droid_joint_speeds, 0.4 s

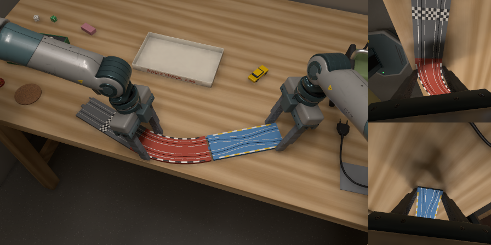R joints 84 28 -95 71 -78 79 -86, 691 -158 16, -15 20 -97, -80 -59 0, 75. L joints 93 42 -112 117 -94 57 -14, 525 140 17, 1 -26 -97, 100 4 0, 75. Torso joints 657. Camera 150 -140 847, 48 23 -85, 41 -91 -1

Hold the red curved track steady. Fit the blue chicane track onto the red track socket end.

[0.00, 0.00, 0.00, 0.03, -0.01, -0.01, 0.04, 0.51, 0.00, -0.02, 0.01, -0.02, 0.01, 0.00, 0.02, 0.52, 0.000]
